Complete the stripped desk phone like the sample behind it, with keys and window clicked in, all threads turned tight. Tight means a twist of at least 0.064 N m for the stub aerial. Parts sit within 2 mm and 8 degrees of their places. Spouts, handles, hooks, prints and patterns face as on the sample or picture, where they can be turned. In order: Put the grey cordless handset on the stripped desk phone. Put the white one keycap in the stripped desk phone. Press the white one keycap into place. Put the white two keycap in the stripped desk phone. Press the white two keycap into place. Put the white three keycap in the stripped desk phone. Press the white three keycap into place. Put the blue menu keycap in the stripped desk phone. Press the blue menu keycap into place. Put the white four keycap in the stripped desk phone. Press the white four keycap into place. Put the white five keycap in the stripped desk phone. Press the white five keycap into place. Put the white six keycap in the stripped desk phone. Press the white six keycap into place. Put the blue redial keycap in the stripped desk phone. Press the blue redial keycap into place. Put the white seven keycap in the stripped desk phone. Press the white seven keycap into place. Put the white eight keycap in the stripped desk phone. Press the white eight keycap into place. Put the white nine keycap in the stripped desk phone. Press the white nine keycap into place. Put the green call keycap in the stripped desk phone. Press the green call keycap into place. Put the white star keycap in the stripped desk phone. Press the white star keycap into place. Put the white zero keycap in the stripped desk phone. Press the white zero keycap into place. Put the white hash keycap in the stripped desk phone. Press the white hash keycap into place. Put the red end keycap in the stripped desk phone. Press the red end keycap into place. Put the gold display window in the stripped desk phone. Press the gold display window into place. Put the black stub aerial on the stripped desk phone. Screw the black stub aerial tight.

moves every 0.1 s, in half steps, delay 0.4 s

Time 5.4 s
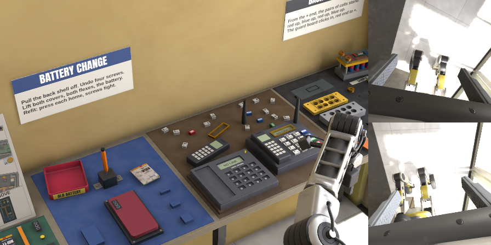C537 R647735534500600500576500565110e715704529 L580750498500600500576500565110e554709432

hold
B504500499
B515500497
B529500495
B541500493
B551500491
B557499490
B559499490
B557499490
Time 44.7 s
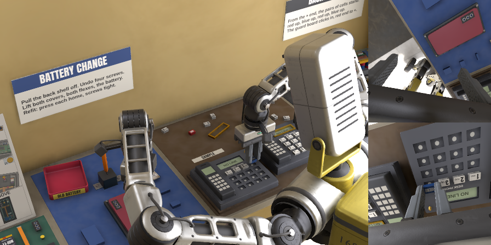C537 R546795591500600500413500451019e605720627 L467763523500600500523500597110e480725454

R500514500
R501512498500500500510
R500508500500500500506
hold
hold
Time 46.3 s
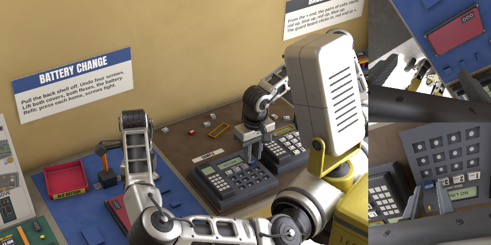C537 R545795591500600500413500451024e605720627 L467763523500600500523500597110e480725454

R500512500
R500524500
R500532500
R500534500
R500532500
hold
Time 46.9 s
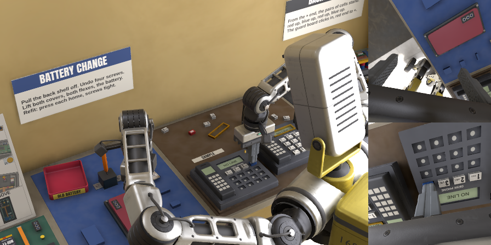C537 R545797591500600500413500451000e605721627 L467763523500600500523500597110e480725454

hold
hold
R500510500
R502486505498498499527
R512468533498480499500
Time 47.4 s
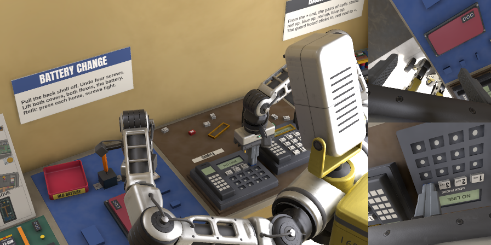C537 R545798591499600501413500451000e604722627 L467763523500600500523500597110e480724454

R525458565499458502500e567506511
R532470589499444502500
R538482602500436500500
R540494608501430498500
R539498609500428500500
R539502609502430501500
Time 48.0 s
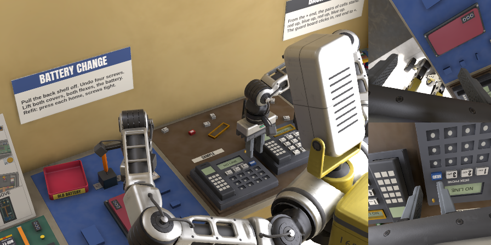C537 R548793598500600500422500437027e612723629 L467763523500600500523500597110e480725454

R542508608502430501500e544526499
R540512608503430499500
R538516607503428499500
R535526597500428500500
R529532581500432500500
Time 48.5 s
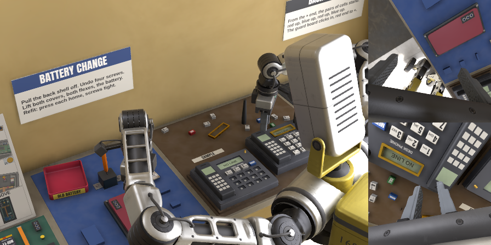C537 R559790628500600499475499403027e631734631 L467763523500600500523500597110e480725454

R519532553502442501500
R508530527502454501500
R502518510502474501500
hold
hold
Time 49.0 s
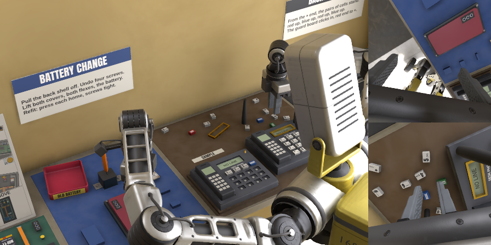C537 R569796655500600499540499408027e637740631 L467763523500600500523500597110e480725454

hold
R500500500
R500508500
R501522498
R501526498
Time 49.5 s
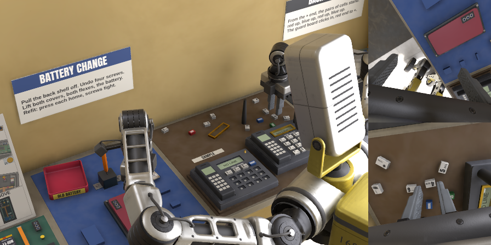C537 R570800659500600500559500419027e637742632 L467763523500600500523500597110e480725454

R500520500
R498512499500500500473
hold
hold
hold
R500490496500504500500e496486498
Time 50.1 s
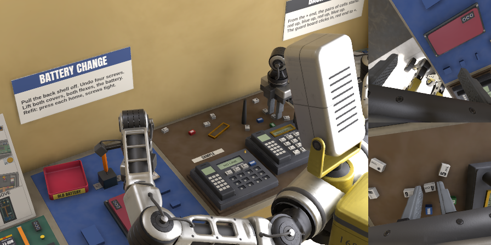C537 R570805658500600500559500419027e637743632 L467763523500600500523500597110e480725454

R495472487500510500500e499484497
R483456467500524500500
R470450438498542499500
R457450415498552499500
R452458402501554498500
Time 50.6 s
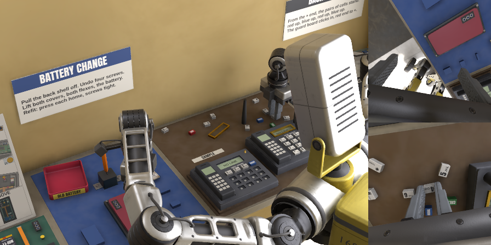C537 R570805658500600500558500418019e637742632 L467763523500600500523500597110e480725454

R450466397500556500500e460462498
R449474394500556500500
R448480392498556499500
R448484392497556501500
R447488393499556502500e428456485
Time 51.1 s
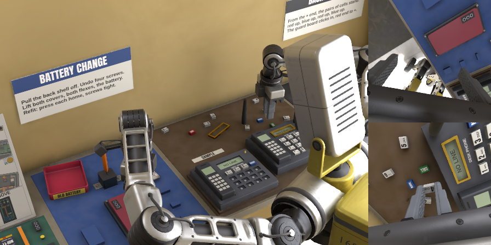C537 R561792640500600500523500403019e633736632 L467763523500600500523500597110e480725454

R447494393499556502500e420452478
R446500391499556502500
R446506391497558501500
R450514397498558499500
R453526409500556500500
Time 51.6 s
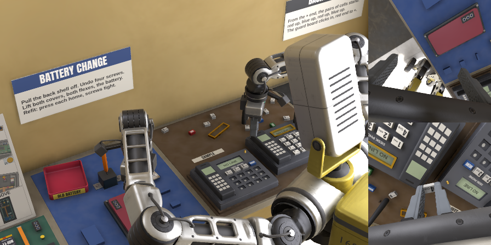C537 R547786610500600500470500404019e616725629 L467763523500600500523500597110e480725454

R466534432499550502500e433484459
R479536461499542502500
R492526484499528502500 L500500500
R497512497
R500502500500502500500
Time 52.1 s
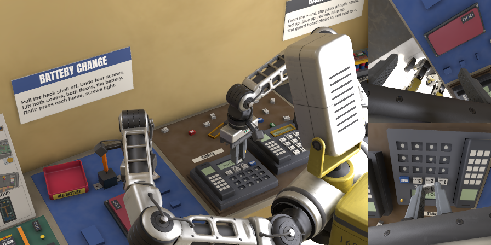C537 R533790581501600500426501433019e590715619 L467763523500600500523500597110e480725454

hold
R500500500
R500504500
R500510500500502500500
R500514500
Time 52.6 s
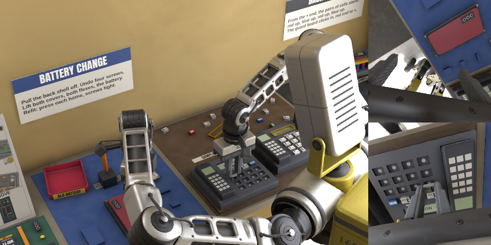C537 R530795576500600500413500451019e584714615 L467763523500600500523500597110e480725454

R500514500
R499510502500500500510
R499506502500500500506
hold
hold
R500492500
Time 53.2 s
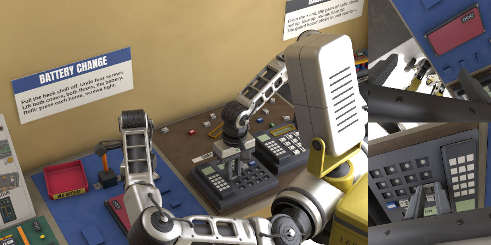C537 R530798576500600500413500451019e583715615 L467763523500600500523500597110e480725454

R500478500
R500478500500500500475
R503490499
R500498500
hold
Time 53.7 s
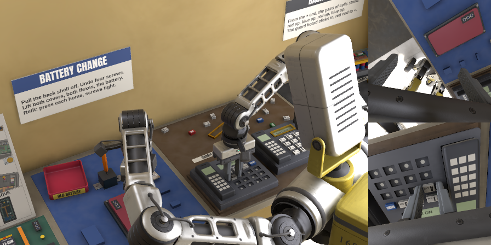C537 R530798576500600500413500451025e583716616 L467764523500600500523500597110e480725454

R500506500
R501518498
R500530500
R500534500
R502532501
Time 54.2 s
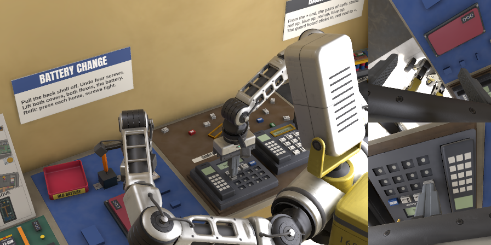C537 R530795576500600500413500451000e584715616 L467763523500600500523500597110e480725454

R502534501
hold
hold
hold
R502508501
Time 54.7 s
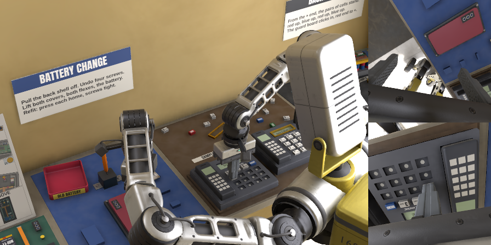C537 R530798576499600500413499451000e583716616 L467763523500600500523500597110e480724454

R502482505498500499534
R500450526
R496426550
R496426576
R498432594
R500438604
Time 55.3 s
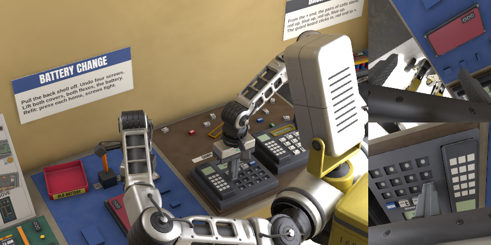C537 R530797576500600500413500451010e584716616 L467764523500600500523500597110e480725454

R506446606
R513452609e538502512
R523458611
R537462609503504499500
R550470603501508498500
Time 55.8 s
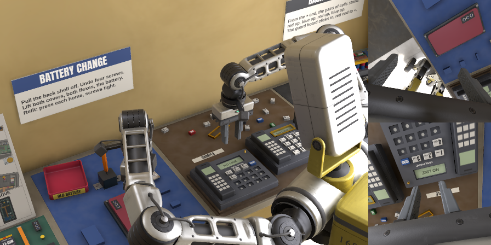C537 R529778598499600499413499451034e598714621 L467763523500600500523500597110e480725454

R564478596500512500500
R578490589502514501500
R591502579503516499500e577520508
R596516566501516498500e580526505
R595534557500514500500e582538506
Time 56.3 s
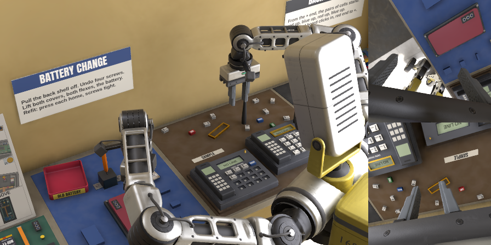C537 R538766628500600499411500454034e610717625 L467763523500600500523500597110e480725454

R594552550500514500500
R583572539501516498500
R569588531501516498500
R547598522500514500500e545566501
R531598513500514500500e530558502
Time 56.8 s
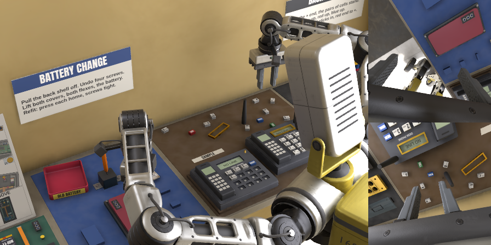C537 R563769648499600500406499467034e631725628 L467763523500600500523500597110e480725454

R517580507501514498500e515534500
R506554502500510500500e506518500
R500528500
hold
hold
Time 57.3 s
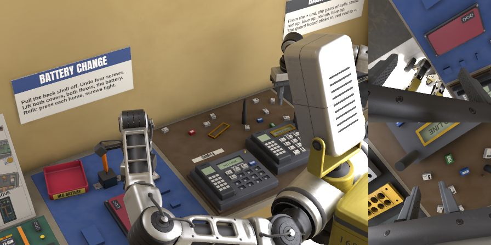C537 R580793656500600499402500481034e646741628 L467764523500600500523500597110e480725454

hold
R501514498
R499526497
R498524499501502498500
R500516500501502498466
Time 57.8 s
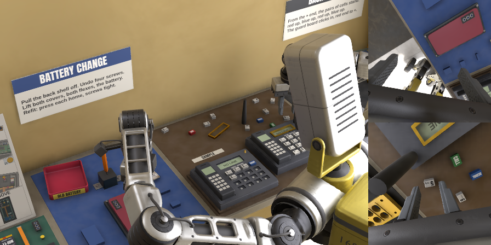C537 R580800656500600499401500485034e647743628 L467763523500600500523500597110e480725454

hold
hold
hold
R500498500
R500484500
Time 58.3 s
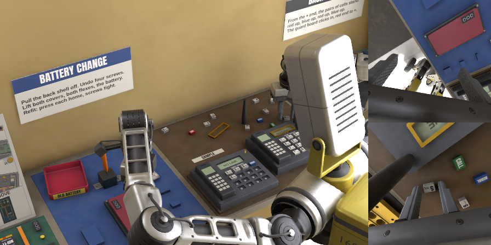C537 R580805656501600500401501486019e646744629 L467764523500600500523500597110e480725454

R498464499
R500446500
R496436494500498500500
R474442470500494500500
R447456441500492500500
R430470423500490500500e458464508
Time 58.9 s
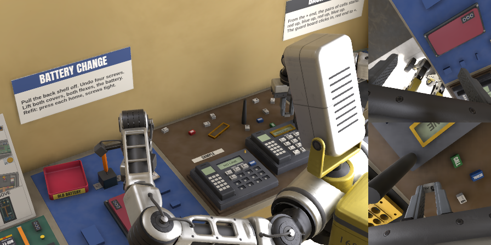C537 R580800656500600500401500486019e647744629 L467763523500600500523500597110e480725454

R426482413500488500500e447460508
R428490407500488500500e440466508
R430494404497488501500e433466505
R433498401497486501500e433464500
R438500398500486500500
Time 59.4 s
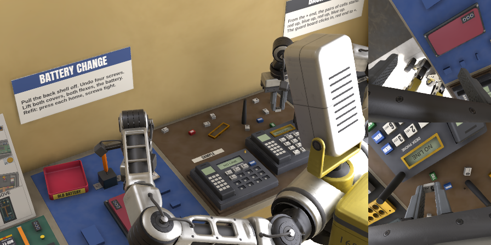C537 R568787642500600501402500479019e640737630 L467764523500600500523500597110e480725454

R446502395500488500500
R449506392499488502500
R455510390499486502500
R458516392497486501500
R464522398497488501500e419482475
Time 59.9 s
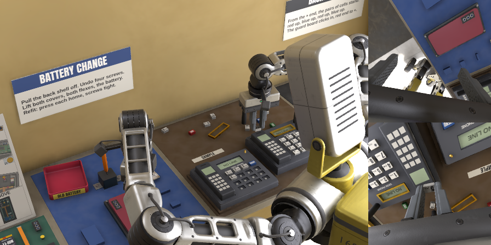C537 R550786615501600501406501467019e622727630 L467763523500600500523500597110e480725454

R471528412498488499500e425486473
R482530440500488500500
R489528469499492502500
R496516490499496502500
R499504497
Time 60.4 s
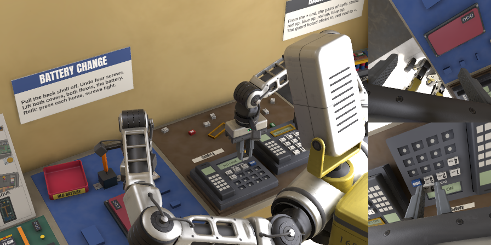C537 R538790585500600500410500456019e599721626 L467763523500600500523500597110e480725454

hold
hold
R499508502
R499514502
R500516500
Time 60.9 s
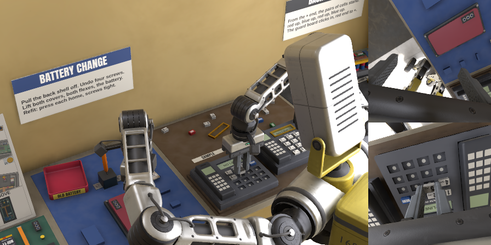C537 R536795579500600500413500451019e590722623 L467763523500600500523500597110e480725454

R500512500500498500510
R500506500500498500506
hold
hold
R498500499
R498490499
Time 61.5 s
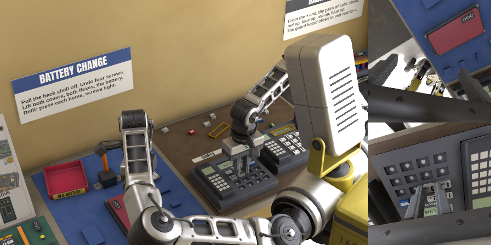C537 R536798579500600500413500451020e590723623 L467763523500600500523500597110e480725454

R500478500
R500482500
R500494500
hold
R500500500500500500475
hold
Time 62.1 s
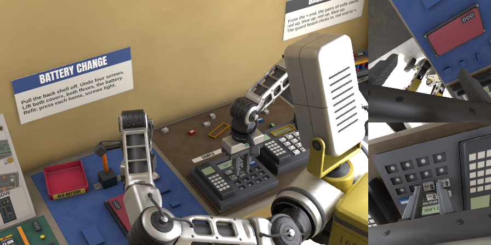C537 R536796579500600500413500450025e590722623 L467764523500600500523500597110e480725454

hold
hold
R500502500
R500512500
R500524500
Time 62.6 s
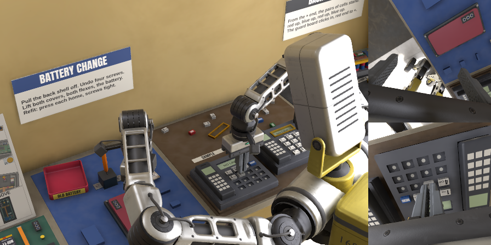C537 R536795579500600500413500450000e590722623 L467763523500600500523500597110e480725454

R502532501
R500534500
R502532501
hold
hold
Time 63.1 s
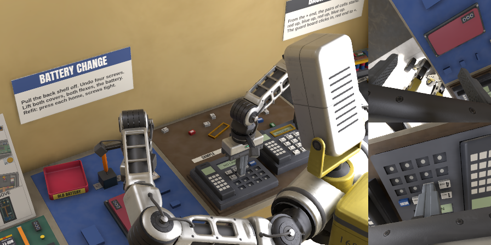C537 R536798579500600500413500450000e590723623 L467763523500600500523500597110e480725454

hold
R502508501
R498486504499496497534
R488470523497474497500
R474464546495446496500
R462476564493424495500
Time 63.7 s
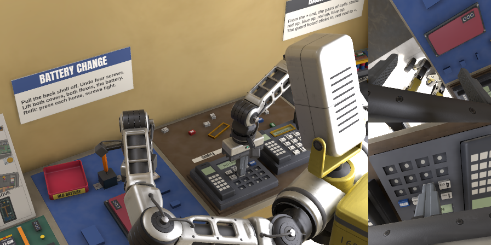C537 R536798579499600501413499450000e590723623 L467763523500600500523500597110e480725454

R454486574492412492500
R450492579495408491500e471524497
R448496578498406490500e460518488
R447498575500404489500
R443502574502404490500
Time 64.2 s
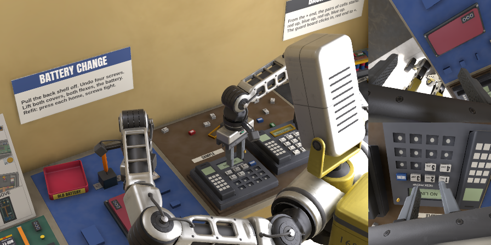C537 R531792588503600497437500423034e591726625 L467763523500600500523500597110e480725454

R440504570504406491500
R437504569506406492500
R433504567508406492500
R432506565509404495500
R429508561510404496500
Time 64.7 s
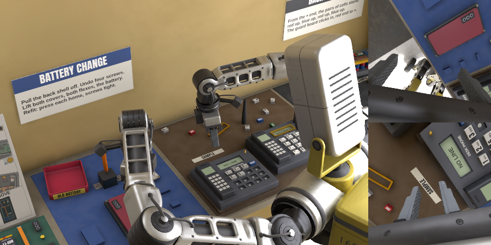C537 R516791610515599503520499402034e579733622 L467763523500600500523500597110e480725454

R426510558512406496500
R425512555513406499500
R426514554513404501500
R433518546512404503500
R444518535511408505500
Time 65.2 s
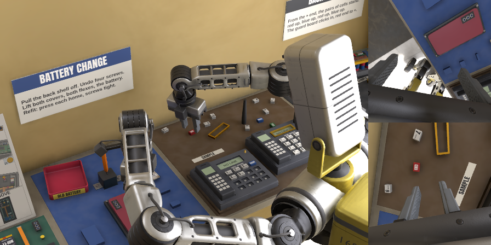C537 R499793628511597521589499455034e564739612 L467763523500600500523500597110e480725454

R462518523510422506500
R479516513508438506500
R490508504505464504500
R496502500
hold
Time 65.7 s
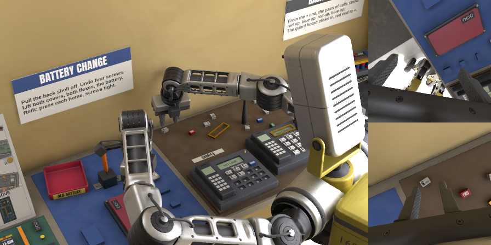C537 R481797641487594530592500540034e558746606 L467763523500600500523500597110e480725454

hold
R500514500
R501526498500502500500
R501526498
R500516500
